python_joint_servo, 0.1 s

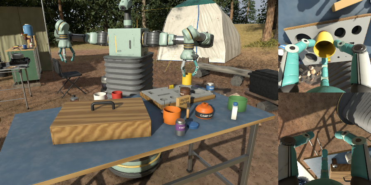R joints 104 83 -83 132 -122 132 94, 303 -383 239, 0 0 -100, 0 100 0, 60, tips 0 -38 146, 33 19 147, -33 19 147. L joints 102 102 -90 124 -130 126 -44, 259 502 185, 0 0 -100, 92 -38 -1, 52, tips 0 33 146, 29 -17 146, -30 -17 146. Torso joints 352. Base. Camera 1466 670 462, -88 -36 -32, -37 93 -2
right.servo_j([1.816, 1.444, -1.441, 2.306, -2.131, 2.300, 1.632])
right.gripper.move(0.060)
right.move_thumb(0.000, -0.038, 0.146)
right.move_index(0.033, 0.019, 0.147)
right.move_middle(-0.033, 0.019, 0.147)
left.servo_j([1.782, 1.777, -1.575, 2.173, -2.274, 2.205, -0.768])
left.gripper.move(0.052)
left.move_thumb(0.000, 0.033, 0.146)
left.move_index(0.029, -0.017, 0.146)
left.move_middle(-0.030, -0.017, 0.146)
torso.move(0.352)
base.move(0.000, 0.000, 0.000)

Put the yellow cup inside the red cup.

right.servo_j([1.815, 1.446, -1.442, 2.307, -2.130, 2.297, 1.633])
right.move_index(0.033, 0.019, 0.146)
right.move_middle(-0.033, 0.019, 0.146)
left.servo_j([1.819, 1.636, -1.628, 2.295, -2.198, 2.133, -0.443])
left.gripper.move(0.037)
left.move_thumb(0.000, 0.018, 0.141)
left.move_index(0.011, -0.006, 0.139)
left.move_middle(-0.011, -0.006, 0.139)
